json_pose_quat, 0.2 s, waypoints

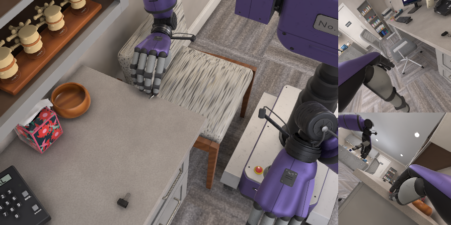R 436 -606 11, 75 21 -63, 60 17 78, 2, tips 26 68 218, 37 98 220, 7 96 220, -22 93 213, -49 96 191. L 762 -48 107, 0 0 -100, -100 0 0, 168, tips 26 19 216, 37 -182 218, 7 -183 219, -22 -184 213, -49 -181 180. Camera 1286 -82 1214, -52 -28 -81, -47 88 0
{"right": {"position": [0.436, -0.606, 0.011], "rotation": [0.259, 0.544, 0.720, 0.345], "gripper": 0.002, "thumb": [0.026, 0.068, 0.218], "index": [0.037, 0.098, 0.220], "middle": [0.007, 0.096, 0.220], "ring": [-0.022, 0.093, 0.213], "little": [-0.049, 0.096, 0.191]}, "left": {"position": [0.762, -0.048, 0.107], "rotation": [0.001, 0.708, -0.707, -0.001], "gripper": 0.168, "thumb": [0.026, 0.019, 0.216], "index": [0.037, -0.182, 0.218], "middle": [0.007, -0.183, 0.219], "ring": [-0.022, -0.184, 0.213], "little": [-0.049, -0.181, 0.180]}}

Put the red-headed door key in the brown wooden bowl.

{"right": {"position": [0.436, -0.607, 0.012], "gripper": 0.000, "thumb": [0.027, 0.075, 0.215], "index": [0.036, 0.093, 0.218], "middle": [0.007, 0.094, 0.218], "ring": [-0.022, 0.092, 0.213], "little": [-0.048, 0.096, 0.191]}, "left": {"rotation": [0.000, 0.708, -0.707, 0.000]}}
